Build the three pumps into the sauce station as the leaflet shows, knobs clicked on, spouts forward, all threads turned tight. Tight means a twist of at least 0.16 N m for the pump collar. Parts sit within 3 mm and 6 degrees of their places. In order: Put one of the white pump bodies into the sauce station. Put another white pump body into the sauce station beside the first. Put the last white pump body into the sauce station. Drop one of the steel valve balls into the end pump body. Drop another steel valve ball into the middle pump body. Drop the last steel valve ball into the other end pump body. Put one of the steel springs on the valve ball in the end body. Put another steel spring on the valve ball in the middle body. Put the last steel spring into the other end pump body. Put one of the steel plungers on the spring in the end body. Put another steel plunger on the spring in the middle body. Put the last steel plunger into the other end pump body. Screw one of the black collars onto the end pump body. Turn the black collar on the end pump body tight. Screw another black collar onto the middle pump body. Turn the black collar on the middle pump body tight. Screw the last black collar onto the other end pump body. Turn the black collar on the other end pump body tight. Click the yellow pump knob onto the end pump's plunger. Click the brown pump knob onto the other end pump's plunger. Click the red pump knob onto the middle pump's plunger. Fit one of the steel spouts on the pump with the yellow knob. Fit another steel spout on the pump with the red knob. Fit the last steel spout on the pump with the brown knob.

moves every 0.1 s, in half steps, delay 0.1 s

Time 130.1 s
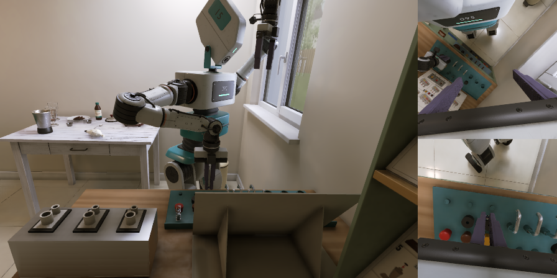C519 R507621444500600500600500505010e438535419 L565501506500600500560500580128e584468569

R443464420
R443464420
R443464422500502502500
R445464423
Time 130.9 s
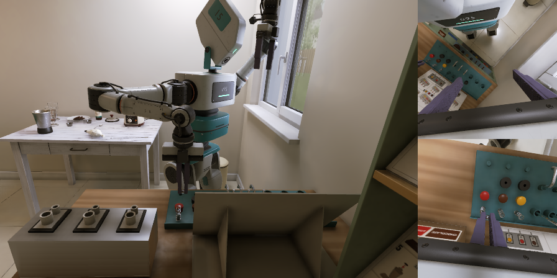C519 R482604410500600501600500504010e412531437 L565501505500600500560500580128e584469569

R443464420
R443464420
R445464421498502501500
R445466421
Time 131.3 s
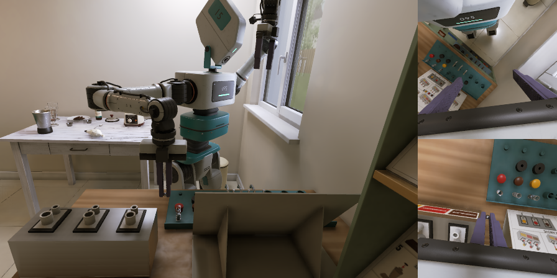C519 R470596392501600501600499504010e411531438 L565501506500600500560500580128e584468569

R445476421
R445488421
R454502435
R466512453
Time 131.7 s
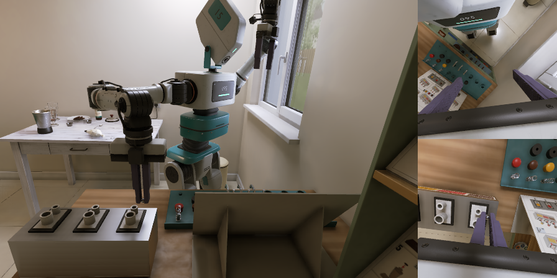C519 R458591375501600501600499504010e414530435 L565501506500600500560500580128e584468569

R482518473
R493518488
R499512496
hold
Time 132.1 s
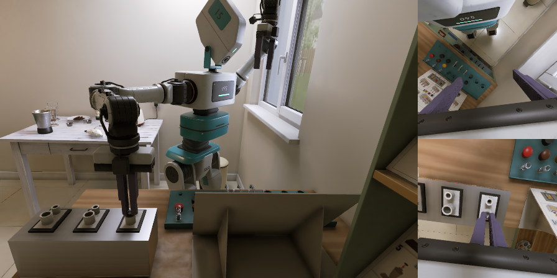C519 R453594368500600500600500504010e416530433 L565501505500600500560500580128e584468569

hold
hold
R500500500500502500522
hold
hold
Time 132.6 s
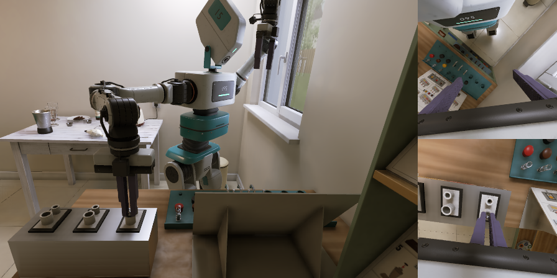C519 R453595368500600500600500503010e416530433 L565501505500600500560500580128e584468569

hold
hold
hold
hold
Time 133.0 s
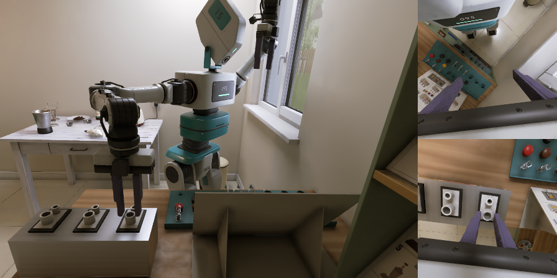C519 R453595368500600500600500503032e416530433 L565501505500600500560500580128e584468569

hold
hold
R504484507
R512472519500498500504e495508505 Le500500498
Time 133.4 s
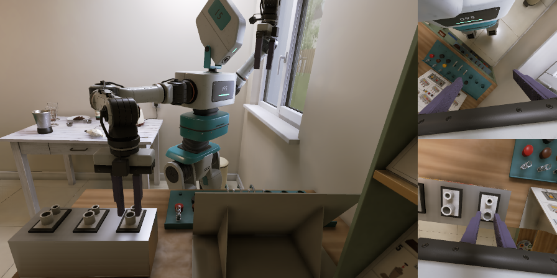C519 R453595368500600500600500503032e416530433 L565501505500600500560500580128e584468569

R530478546
R547494569
R554512583
R555526586502498499500
